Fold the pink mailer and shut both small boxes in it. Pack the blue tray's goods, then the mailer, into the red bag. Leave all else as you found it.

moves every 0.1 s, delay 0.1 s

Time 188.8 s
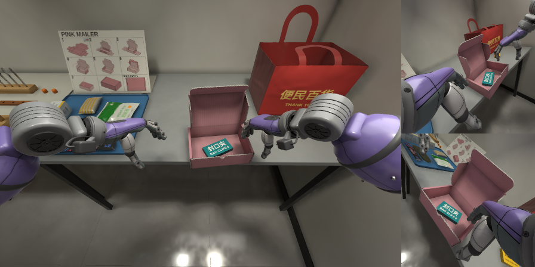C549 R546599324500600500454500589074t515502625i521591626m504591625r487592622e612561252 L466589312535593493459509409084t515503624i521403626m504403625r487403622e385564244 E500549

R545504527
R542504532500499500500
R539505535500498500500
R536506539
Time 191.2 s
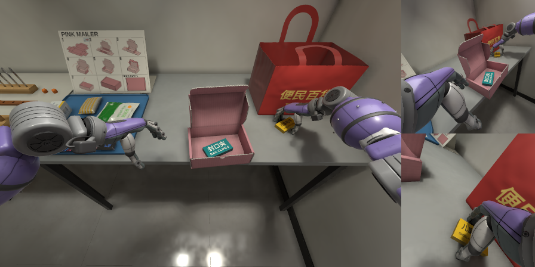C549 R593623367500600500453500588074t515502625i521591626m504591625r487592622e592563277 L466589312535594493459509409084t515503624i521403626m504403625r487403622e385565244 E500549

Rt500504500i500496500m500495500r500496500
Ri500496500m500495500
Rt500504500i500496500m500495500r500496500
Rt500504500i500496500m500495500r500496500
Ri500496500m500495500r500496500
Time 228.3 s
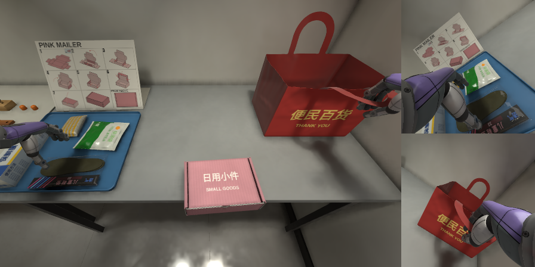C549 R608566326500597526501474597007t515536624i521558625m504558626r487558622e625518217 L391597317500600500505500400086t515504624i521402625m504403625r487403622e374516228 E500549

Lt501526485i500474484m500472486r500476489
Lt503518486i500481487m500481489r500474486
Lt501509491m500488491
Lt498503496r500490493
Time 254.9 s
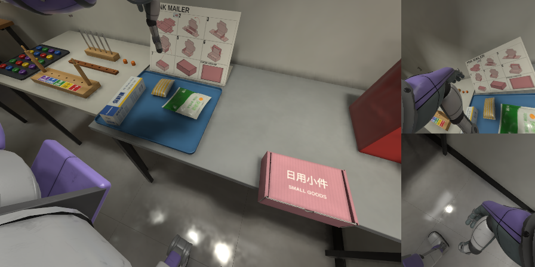C555 R554705175444580523573561470045t515517624i521577625m504577625r487577622e569580151 L471545365494597525522526406095t515530612i521376612m504376614r487375610e406514310 E532554

hold
hold
L505519505498506500500t500502499i500498499m500497498r500498498
L510539509495513500500t500505495i500495495m500494495r500495495
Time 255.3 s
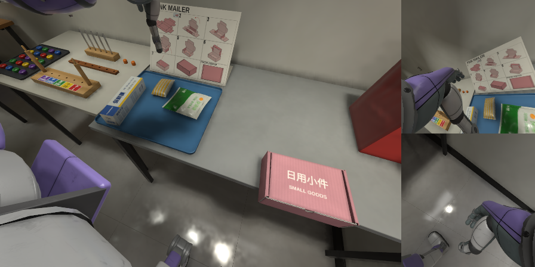C555 R554705175444580523573561470045t515517624i521577625m504577625r487577622e569580152 L471545365494597525521526406095t515530612i521376612m504376614r487375610e406514310 E532554

L512546511494515501500
L512547511494515501500t500503496i500497497
L513546511495515500500
L512547511494515499500e504507503
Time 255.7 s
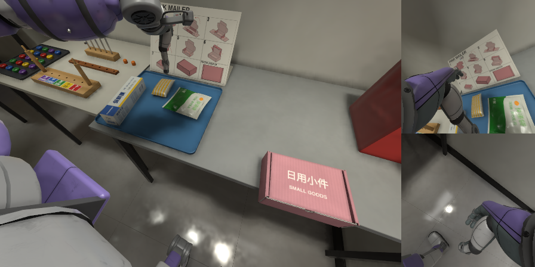C555 R554705175444580523573561470045t515517624i521577625m504577625r487577622e569580151 L477565370497599517500517401095t515535607i521371607m504370609r487370605e406519311 E532554

L512546511494515500500e506505506
L512546511495515500500e509506508
L513547511495515500500
L512546511494515500500
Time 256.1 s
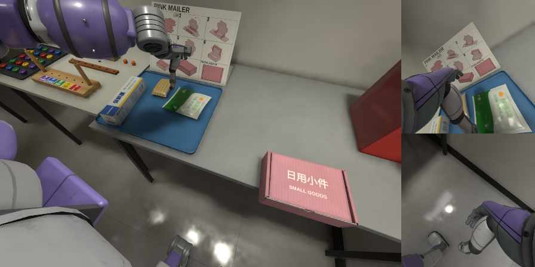C555 R554705175444580523573561470045t515517624i521577625m504577625r487577622e569580151 L482586374499600508477508403095t515536606i521371607m504370609r487370605e409522314 E532554

L512546511494515500500
L512544511495514499500
L508527507498509499500
hold
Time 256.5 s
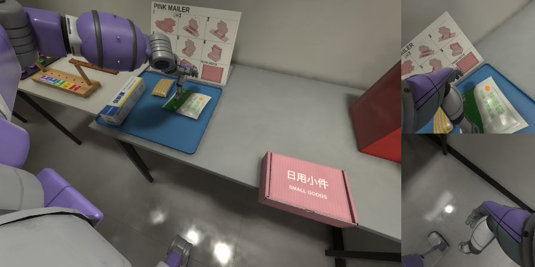C555 R554705174444580523573561469045t515517624i521577625m504577625r487577622e569580151 L487604378500600500458500409095t515536606i521371607m504370609r487370605e417526319 E532554

hold
L500500500500500500500
hold
hold
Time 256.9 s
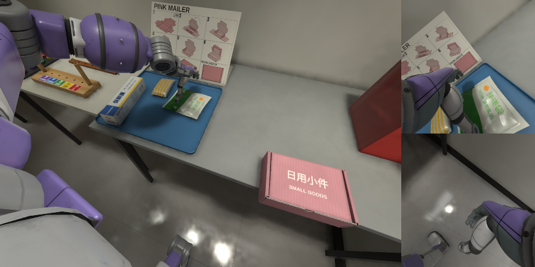C555 R554705175444580523573561470045t515517624i521577625m504577625r487577622e569580151 L488605378500600500457500410095t515536606i521371607m504370609r487370605e418527319 E532554

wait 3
L501501500
Le502497501
hold
L500499500
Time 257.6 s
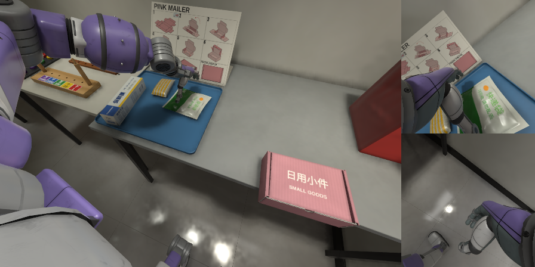C555 R554705175444580523573561470045t515517624i521577625m504577625r487577622e569580151 L488606378500600500457500410095t515536606i521371607m504370609r487370605e419527320 E532554

hold
L500506500
L500519500
L500528500
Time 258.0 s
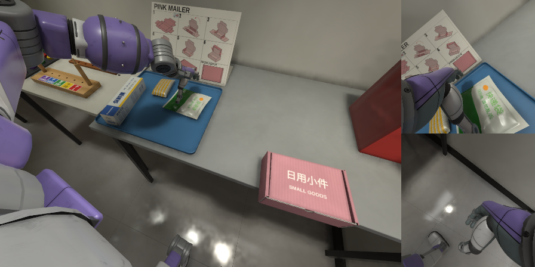C555 R554705175444580523573561470045t515517624i521577625m504577625r487577622e569580152 L488608378500600500457500410095t515536606i521371607m504370609r487370605e419527320 E532554

L500529500
L500526500
L500518500
L500514500
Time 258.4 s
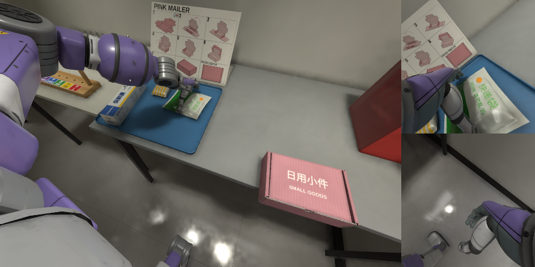C555 R554705175444580523573561469045t515517624i521577625m504577625r487577622e569580152 L488619378500600500457500410095t515536606i521371607m504370609r487370605e422532321 E532554

L500512500
L500509500e503501501
L500504500
hold
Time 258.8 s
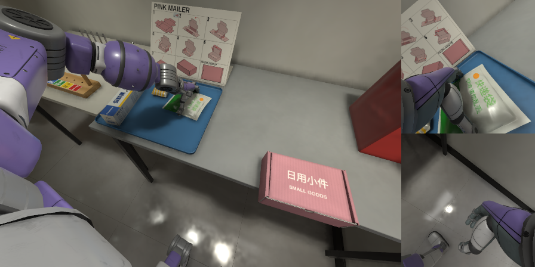C555 R554705175444580523573561470045t515517624i521577625m504577625r487577622e569580151 L488624378500600500457500410095t515536606i521371607m504370609r487370605e424534322 E532554

hold
Lt500496505i500506505m500506505r500506505
Lt500489509i500511509m500512509r500511509
Lt500489509i500512510m500513510r500512509
Lt501490507i500513509m501515510r500512509
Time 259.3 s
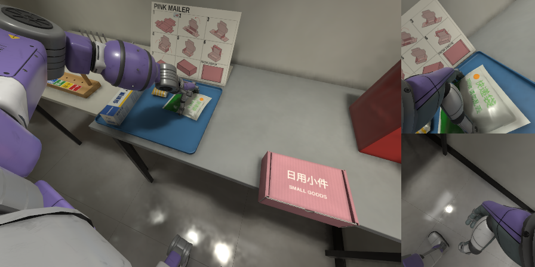C555 R554705175444580523573561470045t515517624i521577625m504577625r487577622e569580152 L488623379500600501457501410095t514531611i521378614m503373613r487378612e424534322 E532554

Lt501492505i500515509m501516509r500512508
Lt501492504i500516508m501518509r500512506
Lt500492504i500518506m500518507r500514503
Lt500492505i500518505m500519506r500513502
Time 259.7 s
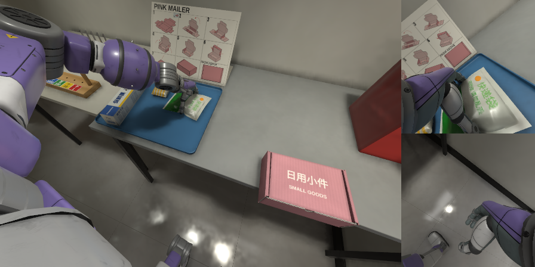C555 R554705175444580523573561470045t515517624i521577625m504577625r487577622e569580152 L489622379501600503457503410095t515525616i521388622m504380620r487391620e424534322 E532554

Lt500490506i500514503m500519505r500510501
Lt500488506i500509502r500511501
Lt500487506m501516503r500512500
Lt500493503i500511502r500512500
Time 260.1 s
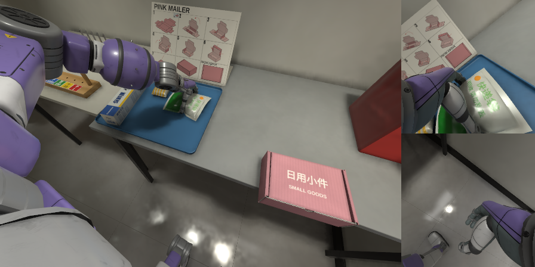C555 R554705175444580523573561470045t515517624i521577625m504577625r487577622e569580152 L489621380501600503457503410095t515523618i521397624m503387623r487405622e423534322 E532554

Li500516501r500505500
Li501517501r500505500
Li501516501
Li500510502
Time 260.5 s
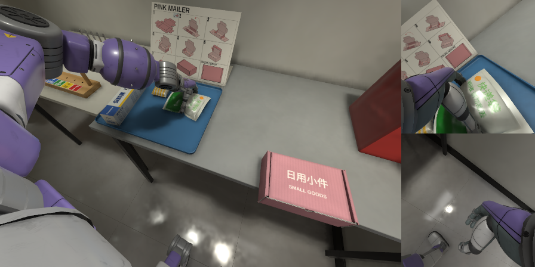C555 R554705175444579523573561470045t515517624i521577625m504577625r487577622e569580152 L489620380502600503457504410095t513524618i521404624m504393624r487413622e423534322 E532554

Li500511501m500499500
Li500509501m500496500
Li500508501
Li500509501
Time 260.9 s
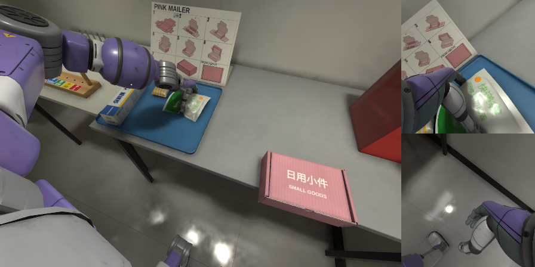C555 R554705175444579523573561470045t515517624i521577625m504577625r487577622e569580152 L489620380502600503457503410095t513522619i521405624m504392624r487414622e423533322 E532554

hold
Lt502494502
hold
hold
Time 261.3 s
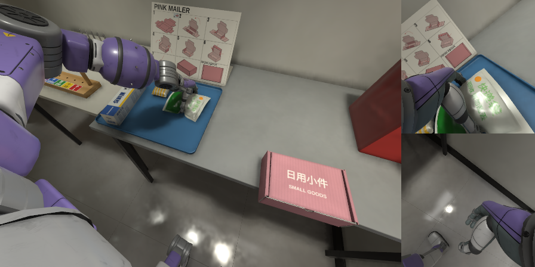C555 R554705175444580523573561470045t515517624i521577625m504577625r487577622e569580152 L489620379501600502457503410095t513520620i521404624m504390624r487414622e423533322 E532554

hold
Lt502481506i500512502m500504501r500491500
Lt503467507i500520501m500509501
Lt503455506i500527500m500513502
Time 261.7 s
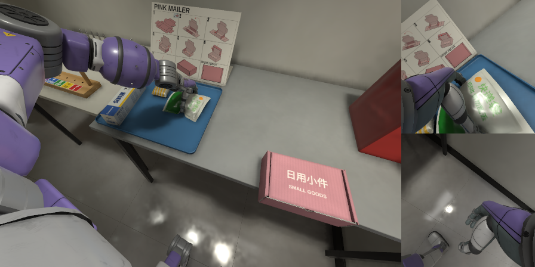C555 R554705175444579523573561470045t515517624i521577625m504577625r487577622e569580152 L489620379501600502457502410095t513519620i521404625m504391624r487409622e424533322 E532554

L496514498t503456505
L496514499t506454502i500526497m500513501r500504500
L497513501t507458498i500518496m500514500r500510500
L496512502t504463495i500513496m500512499r500512500
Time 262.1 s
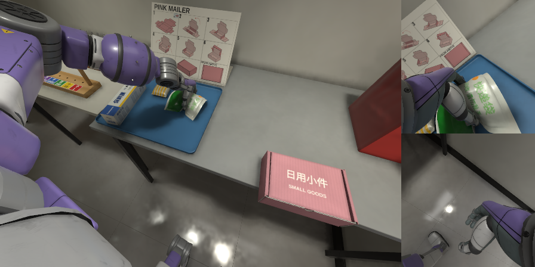C555 R554705175444579523573561470045t515517624i521577625m504577625r487577622e569580152 L489619378500600499457499410060t512495626i521433624m504406625r487408622e424532323 E532554

L497511503t504465493i499509497m500510499r500510500
L498510504i499508499m500509499r500511500
L499507503t504483495i500509500m500511499r500514500
L498505501t503497499i500505501m500509500r500515500
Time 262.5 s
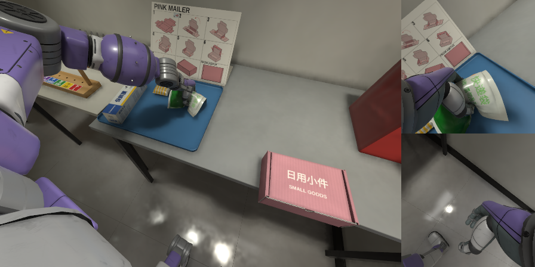C555 R554705175444580523573561470045t515517624i521577625m504577625r487577622e569580152 L488620378499600500456499410020t514466621i520444621m504419624r487422622e424532322 E532554

L498503499t501504501i500503501m500507501r500513500
L499501499t501505502i500502501r500509500
L499501499t500505502i500501502m500502501r500506500
L499500499t500504502r500504500
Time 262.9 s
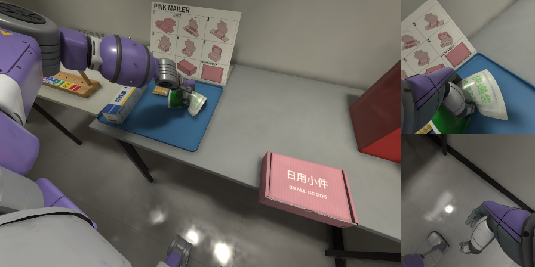C555 R554705175444580523573561470045t515517624i521577625m504577625r487577622e569580151 L488620378500600500457500410018t515470623i520447623m504426624r487437622e423532322 E532554

Lt500503501m500502501r500504499
L499500500i500502500m500502500r500504499
Lm500502500
Lr500502500
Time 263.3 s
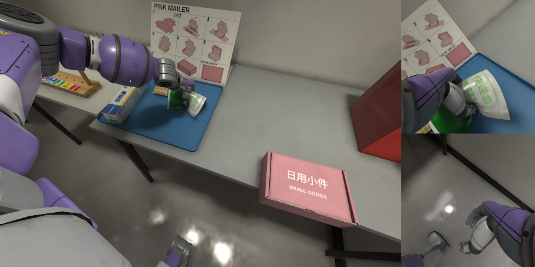C555 R554705175444580523573561470045t515517624i521577625m504577625r487577622e569580151 L488619378500600500457500410021t515474624i520447625m504429625r487442621e423532322 E532554

Lr500502500
hold
hold
Lt500501500
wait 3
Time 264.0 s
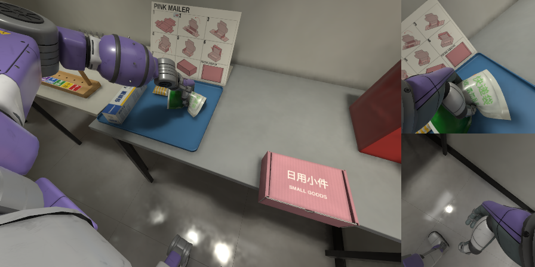C555 R554705175444580523573561470045t515517624i521577625m504577625r487577622e569580151 L488619378500600500457500410022t515476624i520448625m504429625r487444622e423532322 E532554

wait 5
L500489500
L500476500
L500466500
L500462500e490482495
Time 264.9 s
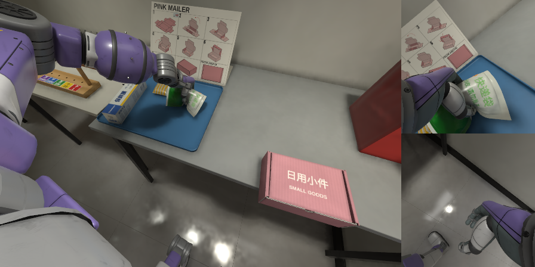C555 R554705175444580523573561470045t515517624i521577625m504577625r487577622e569580151 L488614378500600500457500410022t515476624i520448625m504429625r487444622e421530321 E532554

L500459499500499500500
L498457497501496500500
L493453494503492500500
L490451492505488500500
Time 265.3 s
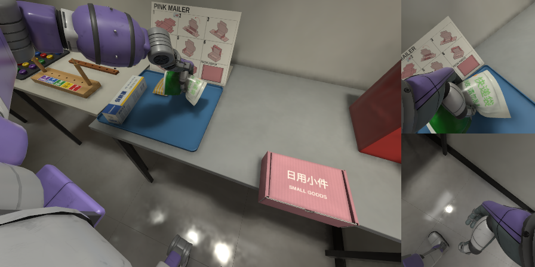C555 R554705174444580523573561470045t515517624i521577625m504577625r487577622e569580151 L487597378500600501459501409022t515476624i520448625m504429625r487444621e416524318 E532554

L488453489506485499500
L487454488506483499500e488489489
L487455488506482500500
L487455488507482500500
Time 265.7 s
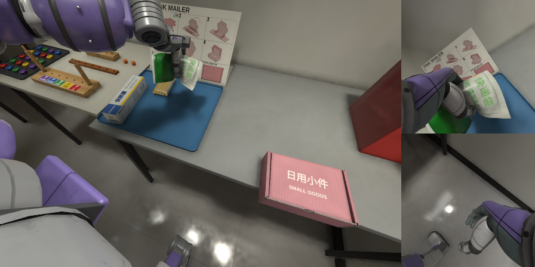C555 R554705175444580523573561470045t515517624i521577625m504577625r487577622e569580151 L482576374501599510479510403022t515476624i520448625m504429625r487444621e408520313 E532554

L487456488507482500500
L487455488507482500500
L487455488506482500500
L488458489506483499500
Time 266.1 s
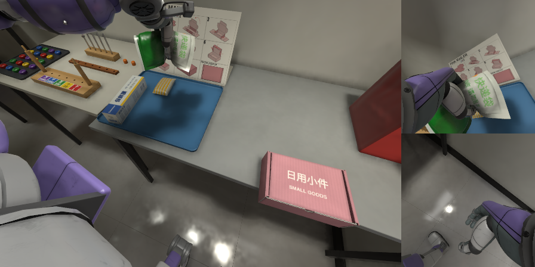C555 R554705175444580523573561470045t515517624i521577625m504577625r487577622e569580151 L476557369497598520505521402022t515476624i520448625m504429625r487444621e407517311 E532554

L493475494504490500500
L498492498
hold
hold
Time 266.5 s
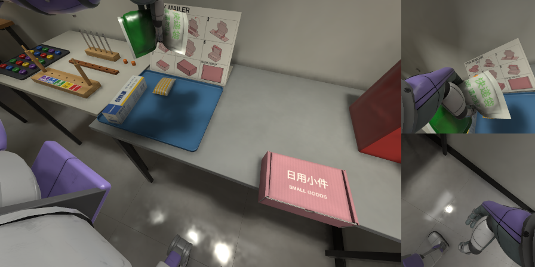C555 R554705175444580523573561470045t515517624i521577625m504577625r487577622e569580152 L473545366494596526521526406022t515476624i520448625m504429625r487444621e407514311 E532554

hold
hold
hold
hold
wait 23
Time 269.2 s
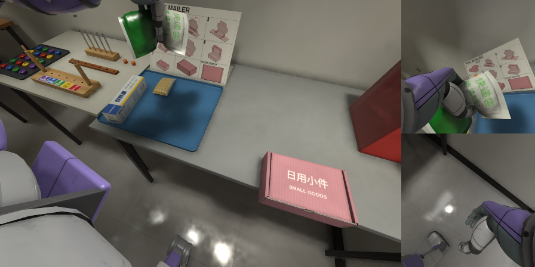C555 R554705175444580523573561470045t515517624i521577625m504577625r487577622e569580151 L473545366494597526521526406022t515476624i520448625m504429625r487444621e408514311 E532554

hold
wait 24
B504498495
B510494486
B518489475
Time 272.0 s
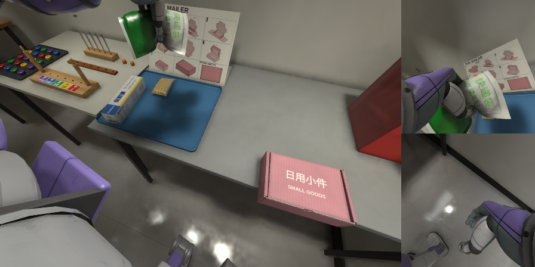C555 R554705175444580523574560470045t515517624i521577625m504577625r487577622e569580152 L473545366494596526521526406022t515476624i520448625m504429625r487444621e407514311 E532554

B525484464
B532480455
B537476447
B542472439
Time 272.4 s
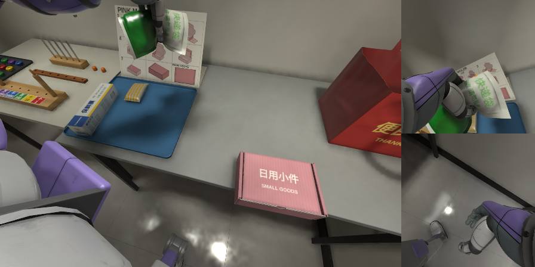C555 R554705175444580523574561469045t515517624i521577625m504577625r487577622e568580152 L473545366494597526521526406022t515476624i520448625m504429625r487444621e404514309 E532554

B547469432
B551466427
B553464424
B554463421
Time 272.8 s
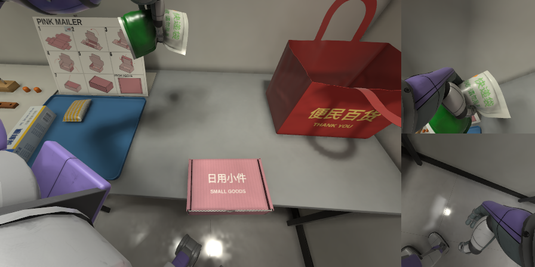C555 R554705174444580523574560469045t515517624i521577625m504577625r487577622e568580152 L473545366494597525521526406022t515476624i520448625m504429625r487444621e402514307 E532554

B553464422
B552464424
B550465426
B547468430
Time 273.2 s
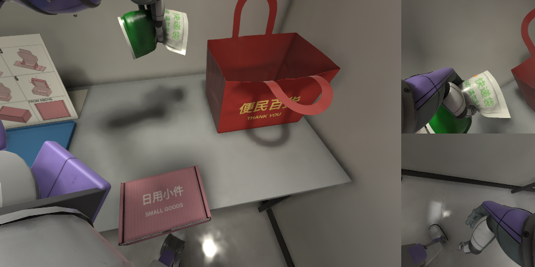C555 R554705174444580523573561469045t515517624i521577625m504577625r487577622e568580152 L473545366494597525521526406022t515476624i520448625m504429625r487444621e402514307 E532554

B545470433
B541473441
B537476448
B530481457
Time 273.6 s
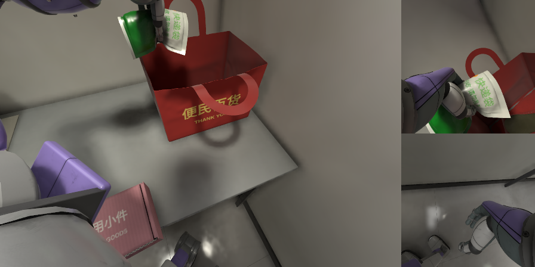C555 R554705174444579523573561469045t515517624i521577625m504577625r487577622e568580152 L473545366494597525521526406022t515476624i520448625m504429625r487444621e403514308 E532554

B523485466
L498499499500500499500 B516490477
B509496488
hold
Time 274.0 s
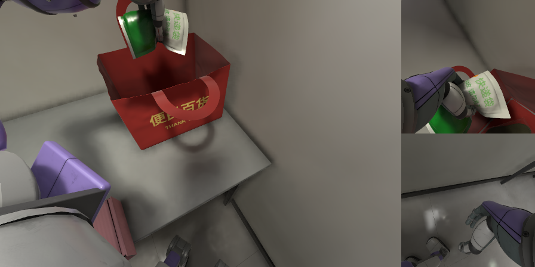C555 R554705174444579523573561470045t515517624i521577625m504577625r487577622e568580152 L473545366494597525521526406022t515476624i520448625m504429625r487444621e406514311 E532554

hold
hold
hold
hold
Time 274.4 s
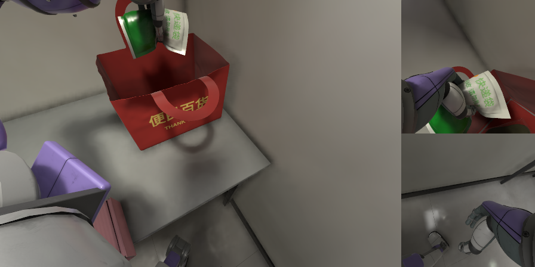C555 R554705175444580523573561470045t515517624i521577625m504577625r487577622e569580152 L473545366495597525521526406022t515476624i520448625m504429625r487444621e408514311 E532554

hold
hold
hold
L503518500493500498500
L505537500486500497500
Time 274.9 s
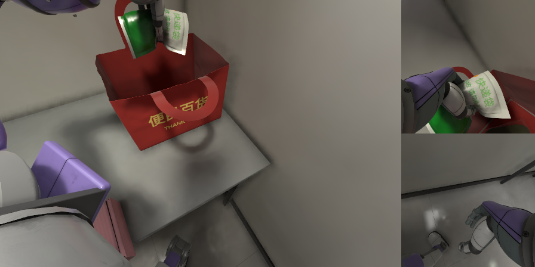C555 R554705175444580523573561470045t515517624i521577625m504577625r487577622e569580151 L473545366495597525521526406022t515476624i520448625m504429625r487444621e408514311 E532554

L504545501483500497500
L503543501484500496500
L502544501484500496500
L500544502484500496500e505506504
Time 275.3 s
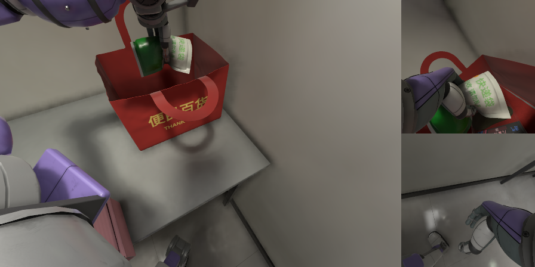C555 R554705174444580523573561469045t515517624i521577625m504577625r487577622e569580151 L475563365499600503522503402022t515476624i520448625m504429625r487444621e409517313 E532554

L499544503484500496500e504506504
L499544502485500496500e506507505
L500543502487500497500e508507506
L500543502489500497500
